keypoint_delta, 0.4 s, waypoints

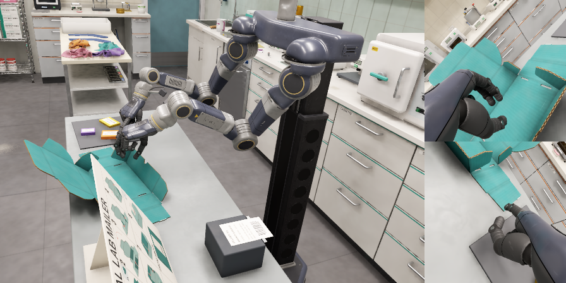R -276 629 1272, 3 100 5, -60 5 -80, 0, tips 38 83 86, 26 140 101, 5 40 64, -10 37 59, -21 38 54. L -228 560 968, -22 97 -5, 97 22 12, 24, tips 15 -27 125, 24 -66 126, 6 -67 125, -10 -40 66, -22 -39 60. Base. Camera 1519, 3 46 89, 100 -7 0

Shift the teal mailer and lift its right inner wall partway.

R500500500t500500501i500500500m500500500r500500500l500500500 L529505545476499489478485464t500501500i500500500m500500500r500500500l500500500 B500500500
